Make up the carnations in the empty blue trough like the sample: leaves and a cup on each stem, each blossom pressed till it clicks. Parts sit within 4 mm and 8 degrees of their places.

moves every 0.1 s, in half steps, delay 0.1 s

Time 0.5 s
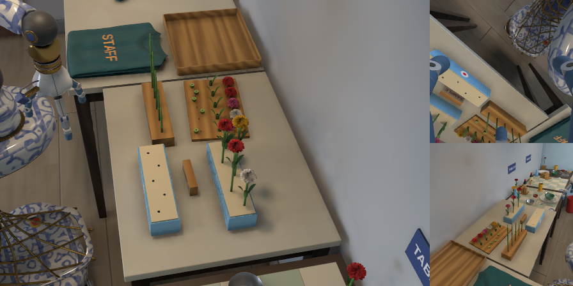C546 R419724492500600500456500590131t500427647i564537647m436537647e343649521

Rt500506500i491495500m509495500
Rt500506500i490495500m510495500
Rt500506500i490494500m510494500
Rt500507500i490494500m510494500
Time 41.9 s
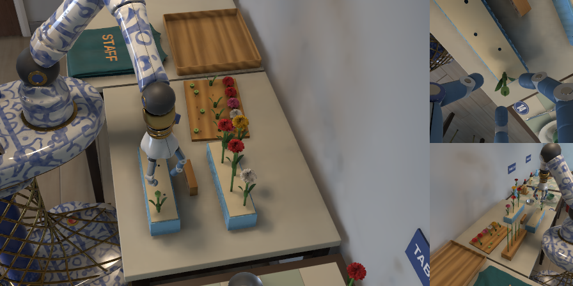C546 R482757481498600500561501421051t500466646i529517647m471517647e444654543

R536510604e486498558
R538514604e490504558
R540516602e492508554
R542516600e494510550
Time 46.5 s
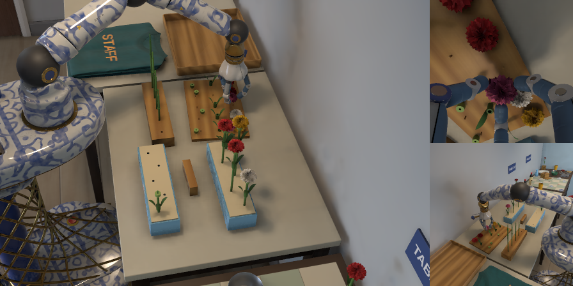C546 R529786587501600501561500421037t500473646i522513646m477513646e454691588

R450452414
R450458410
R450462408
R452464406e480454470
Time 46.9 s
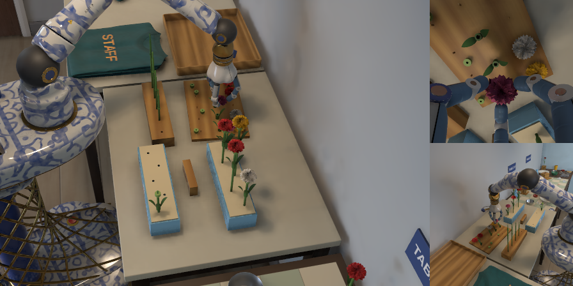C546 R519775569501600501561500421037t500473646i522513646m477513646e448675583

R452468404
R452470404
R452470404i495496498
R454472402
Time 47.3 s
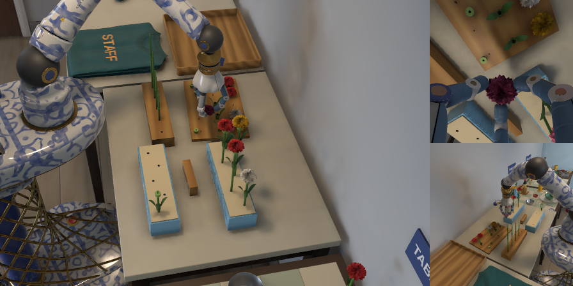C546 R508767546501600501561500421036t500473646i522513646m477513646e442662572

R456474400
R458474400
R458474402e496480460
R458476402
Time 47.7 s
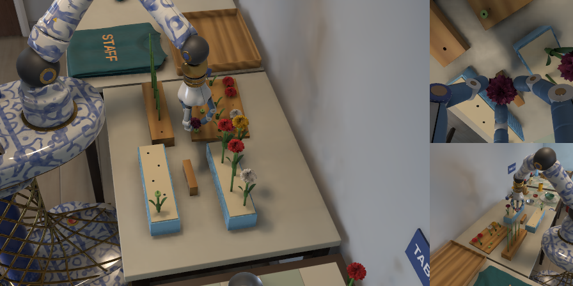C546 R500762528501600501561500421036t500473646i522513646m477513646e440657564

R460478400
R460478398
R462478398
R462480400
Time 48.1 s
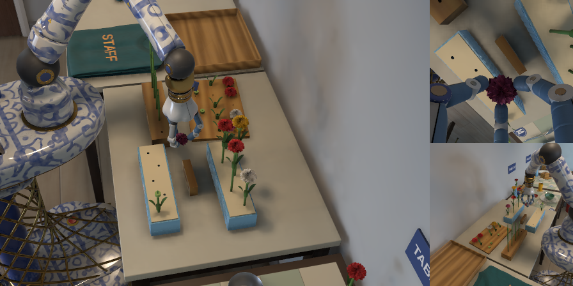C546 R491757506501600501561500421036t500473646i522513646m477513646e440653554

R464482398
R466482398
R468486402e522510454
R470488408
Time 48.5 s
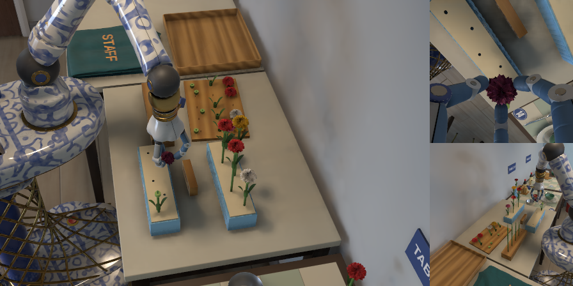C546 R482753481501600501561500421036t500473646i522513646m477513646e443653540

R478496424
R484502444
R492514468
R498524488
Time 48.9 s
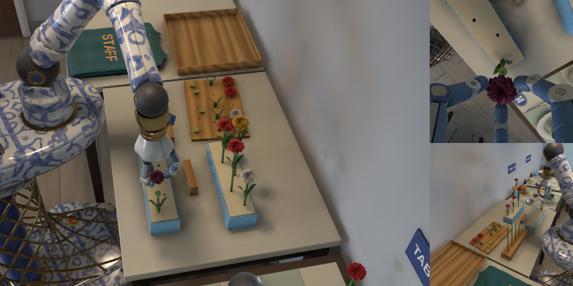C546 R478752467500600501561500421036t500473646i522513646m477513646e446655534

R500518500
hold
hold
hold
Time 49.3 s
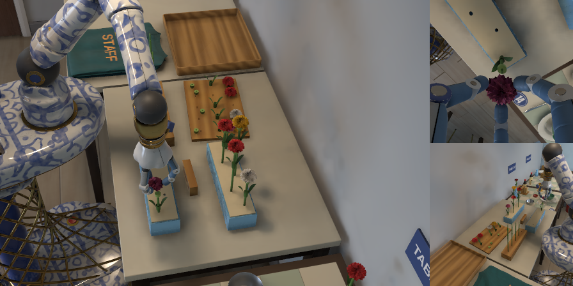C546 R478756466500600500561500421036t500474646i522513646m477513646e448657532

hold
R502504502
R502508504
R502510504
R504510504
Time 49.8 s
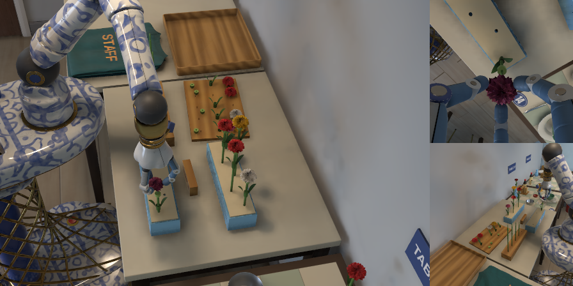C546 R478757467500600500561500421036t500473646i522513646m477513646e448657532

R504510506
R502510506
R502510506
R502510504
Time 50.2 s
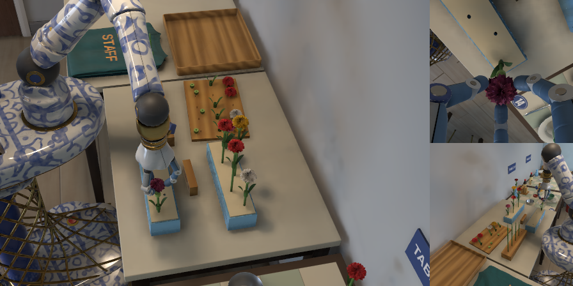C546 R479759468500600500561500421037t500473646i523513646m477513646e449658533

R502508502
R500508500
R498508498
R498506498
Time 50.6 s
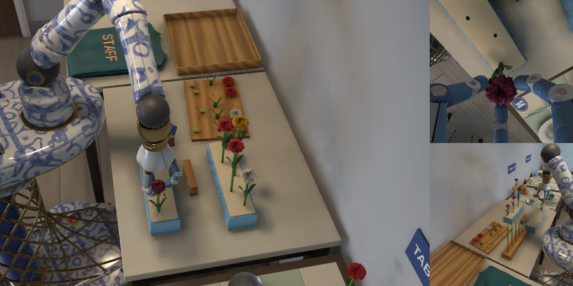C546 R479761468500600500561500421038t500473646i523513646m476513646e449658533

R500506498
R502506500
R502506502
R500506502
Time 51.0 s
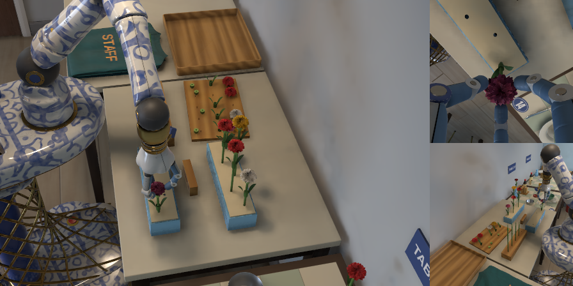C546 R479762468500600500561500421038t500473646i523513646m476513646e450659532

hold
R500502500
hold
hold
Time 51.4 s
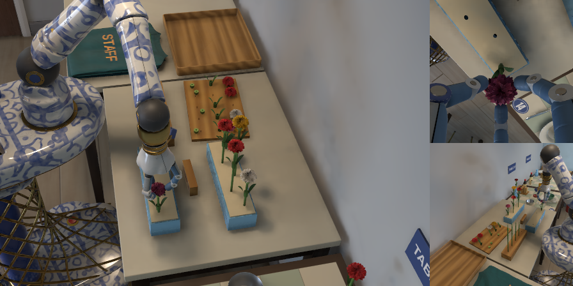C546 R479763468500600500561500421038t500473646i523513646m476513646e450659532

hold
R500502500t500508498i491493496m510495497
R500506500t500511495i486490493m515493494
R500508500t500512495i485490493
R500508500
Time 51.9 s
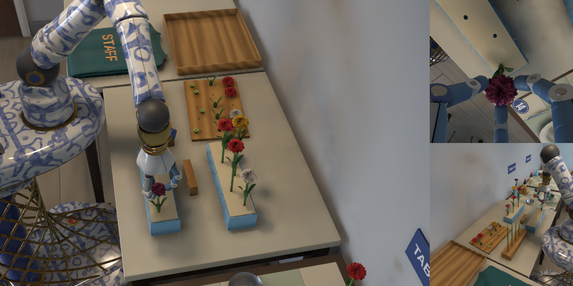C546 R479764468500600500561500421037t500474646i523512646m477513646e451659532

R500510500t500511496
R498510500m514492494
R498510500
R500510500
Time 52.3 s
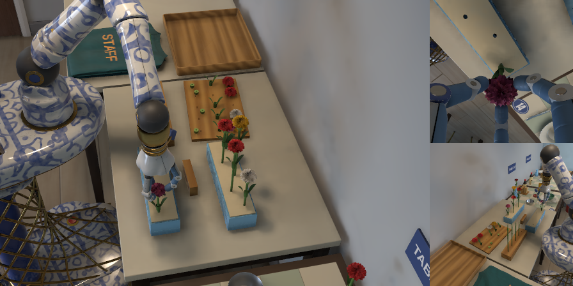C546 R479764468501600500561500421036t500474646i523512646m477513646e451659532

hold
hold
R500502502t500509497i488493495m512494496
R500494502t500507498i491495497m509496498
Rt500505499i493496498m506497499
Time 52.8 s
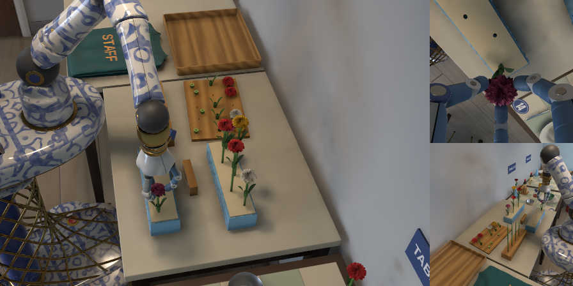C546 R479764468501600500561500421036t500474646i523512646m477513646e451659532

Rt500503499i496497499m504498499
Rt500501499i498499499m502499499
Rt500500499i500500499m500500499
R500498500t500499499i501500499m499500499
Rt500499500i501501500m499501500
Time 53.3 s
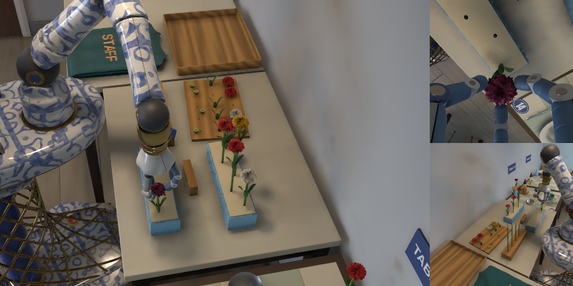C546 R479764468500600500561500421040t500472646i524513646m476514646e450659532

Rt500498500i502501500m498501500
Rt500497500i503502500m497502500
hold
hold
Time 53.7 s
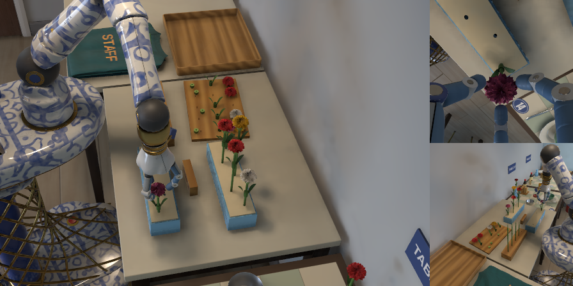C546 R479763468500600500561500421045t500469646i526515646m473515646e450659532

Rt500499501i502501501
Rt500499501
Rm499501501
hold
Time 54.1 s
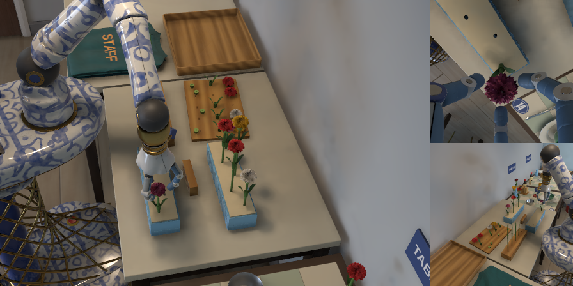C546 R479763468500600500561500421049t500468647i528516647m472516646e450659532

hold
hold
R500482500
R500466502t500503500i497499500m503498500
R494458512t500509500i492496500m508496500
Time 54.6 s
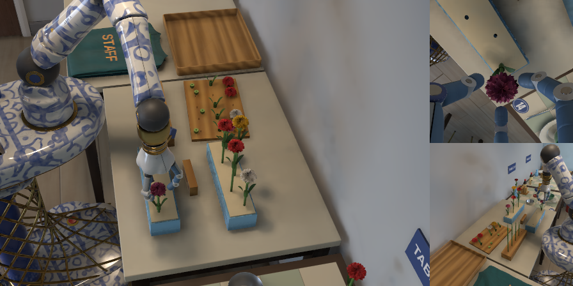C546 R479762468500600500561500421050t500467647i529516647m471516647e450658532

R490460526t500513500i489494500m511494500e472478526
R484466552500498500500t500512500i489494500m511494500e458470540
R480472576502496500500t500502499i497499499m503498499e442462548
R478478592502494500500t500502500i498499500m502499500e430462548
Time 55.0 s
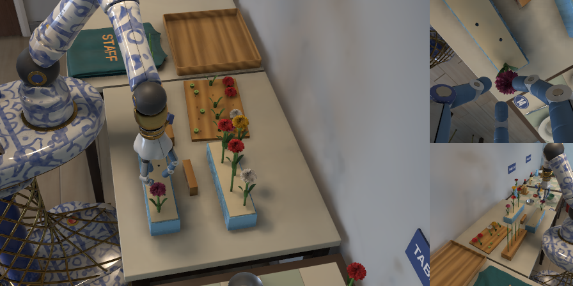C546 R477754474501600500562499421028t500479647i519511647m480511647e443653538

R482484600500494502500t500502499i498499499m502499499
R484490604500494502500t500503500
R488492604502494502500t500501500i499499500m501499500
R490496604502494502500i499499500m501499500
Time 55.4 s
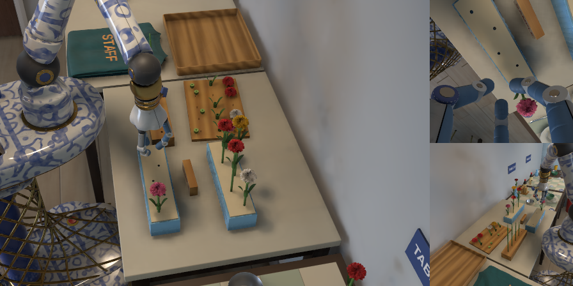C546 R472750497501600500565499424022t500482646i516510646m483510646e422644548

R492498606502494502500e436484518
R494498606500494502500t500501500e446490522
R496498606500494502500m501500500e456494526
R498500608502494500500e464500534
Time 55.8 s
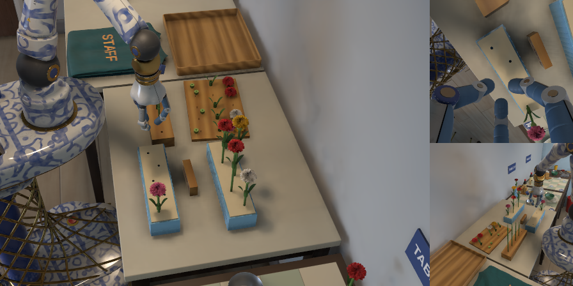C546 R471749520500600499568499427021t500482646i516509646m484509646e410641553

R500500606502494500500
R502502606502492500500t500499500
R506502604
R506504600502494500500
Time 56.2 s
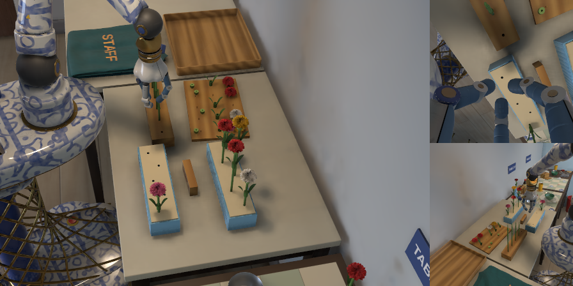C546 R471749540500600499571499430020t500482646i516509646m484509646e405642560

R506508592
R506512574502496502500
R506514552
R506520528
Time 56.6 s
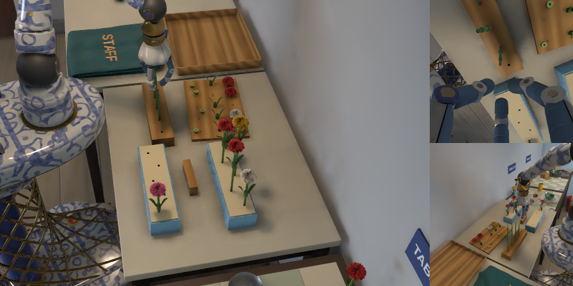C546 R472751560499600499574500432021t500482646i516509646m484509646e404646570

R504526510
R500518500
R500506500
R500500500500500498500
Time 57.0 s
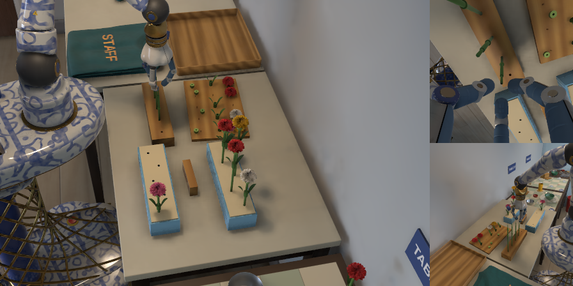C546 R472756563499600500574500432021t500482646i516509646m484509646e406647572

hold
hold
hold
Re506488468
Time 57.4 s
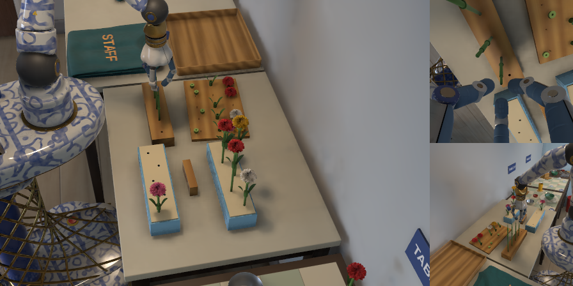C546 R472756563500600500574500432021t500482646i516509646m484509646e406647572

Re512476438
Re514476430
Re514482438
Re512488446
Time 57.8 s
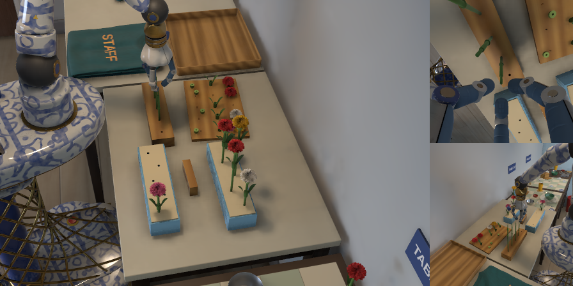C546 R472756563500600500574500432021t500482646i516509646m484509646e408642559

Re510492454
R500498498e510494462
Re510496468
Re508498474
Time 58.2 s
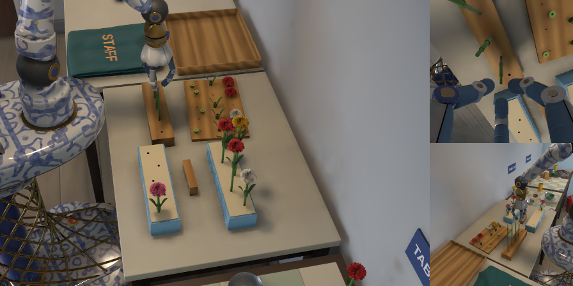C546 R472755562500600500574500432021t500482646i516509646m484509646e410641550

Re506498478
hold
hold
hold
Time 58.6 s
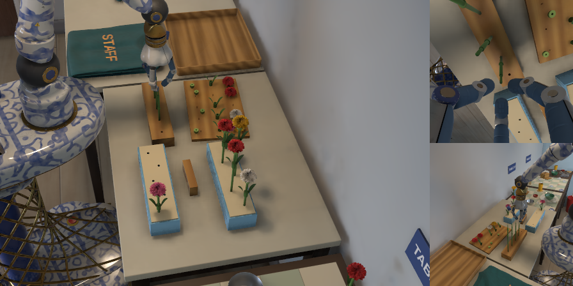C546 R472755562500600500574500432021t500482646i516509646m484509646e411640547

R500514502
R500528504
R500542502
R498548502t500502500i498499500m502499500
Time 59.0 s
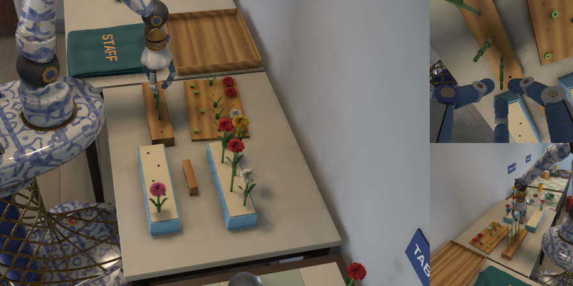C546 R472761563500600500574500432021t500482646i516509646m484509646e414642551

R500544500t500502499i498499499m502498499
R500536500t500506498i493496497m507495497
R500524500t500501500i499500500m500499500
R500512500t500503499i496498498m504498498
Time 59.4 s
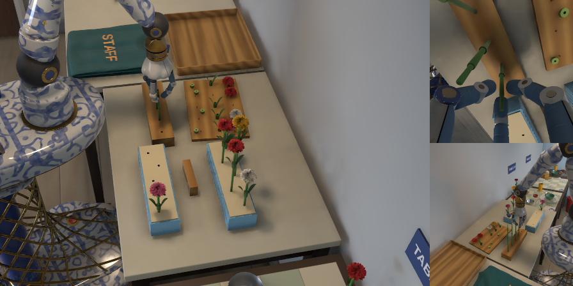C546 R472769563500600500574500432012t500485645i512507645m488507645e419644555

R500506500t500499502i502501502m499501502
Rt500503501i499499501m502499501
Ri499499502
Rt500505500i497498501m504498501
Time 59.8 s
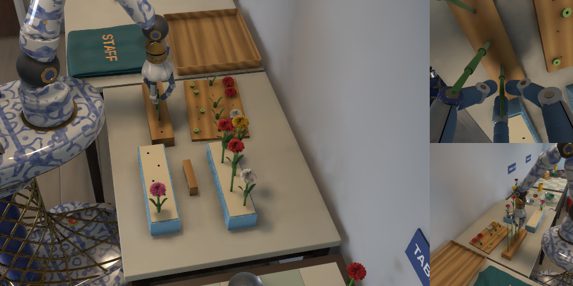C546 R472770563500600500574500432011t500486647i512507646m489506646e420644556

Rt500505500i496498500m504498500
Rt500505500i495497500m504498500
Rt500505500i495497500m505497500
Rt500503498i495497497m506497497
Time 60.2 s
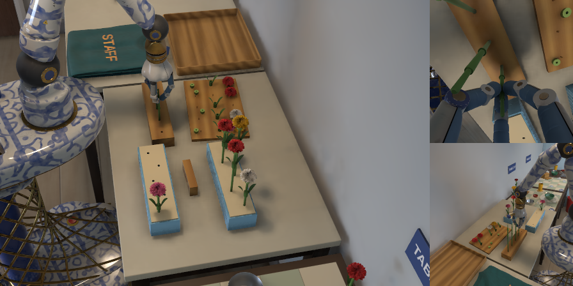C546 R472770563500600500574500432004t500491647i509505647m491505647e420644556

Rt500508495i489494492m512493492
Rt500512492i483490487m517490487
Ri484491489
Rm516492489
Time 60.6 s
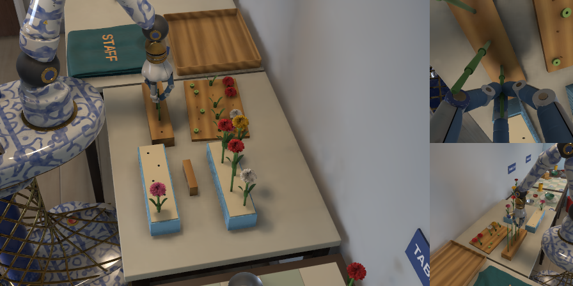C546 R472770563500600500574500432001t500492646i508504646m493503646e420644556

hold
hold
R500482500
R500462500
R500456498
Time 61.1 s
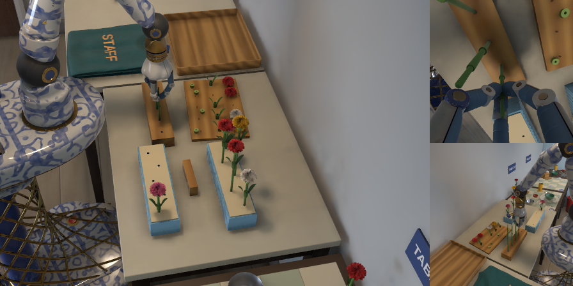C546 R472766563500600500574500432001t500492646i508504646m493503646e417643554

R498458494
R496462478
R494466456
R492470430
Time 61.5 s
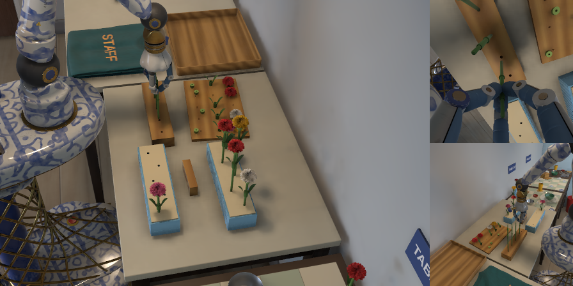C546 R471758558500600500574500432001t500492646i508504646m493503646e411640547

R488472412
R486476400
R486480396
R488486400
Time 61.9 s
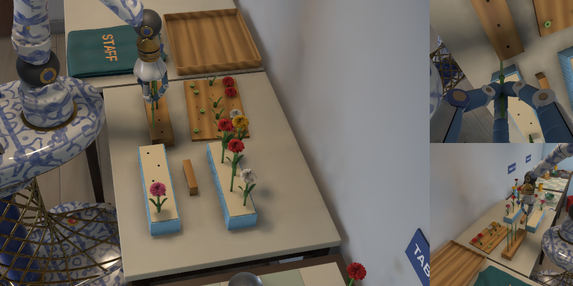C546 R469753541500600501574500432001t500492646i508504646m493503646e406639539

R488492408
R492502428
R494512450
R498522474
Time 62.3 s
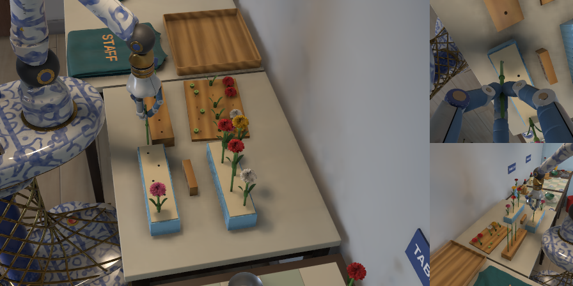C546 R467752523500600501574500432001t500492646i508504646m493503646e403639534

R500526490
R500518498m516493490
hold
hold
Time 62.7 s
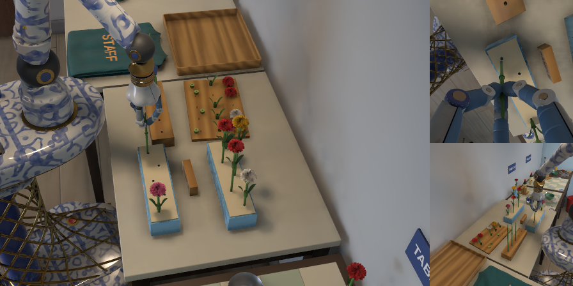C546 R467756521500600500574500432001t500492646i508504646m493504646e408639537

hold
R502504502
R502506504
R502506506
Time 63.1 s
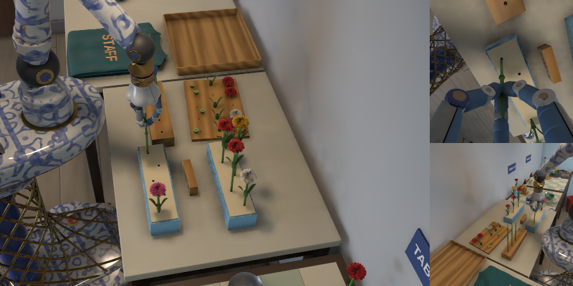C546 R467757521500600500574500432001t500492646i508504646m493504646e408639537

R500506504500500498500
R500504502
hold
hold
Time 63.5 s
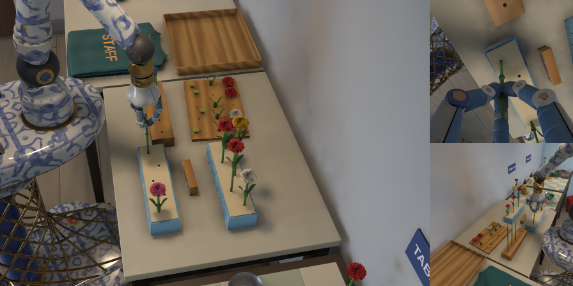C546 R467758522501600500574499432001t500492646i508504646m493504646e409639537

hold
R500502500
R498504500
R498506498
R500508498
R500510500
